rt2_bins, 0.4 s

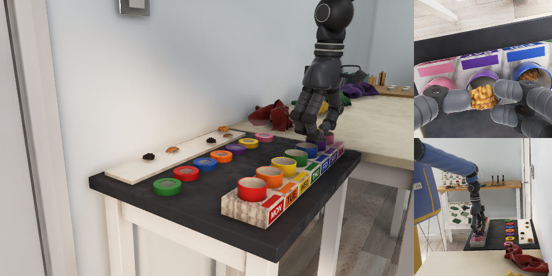R 624 -95 63, 4 0 -100, -15 99 0, 22, tips 0 -24 158, 15 20 160, -15 20 160. Camera 122 525 274, 81 -51 -28, -53 -85 1

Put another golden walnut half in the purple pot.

0 127 127 126 128 128 128 213 128 125 129 128 132 129 128 132 129
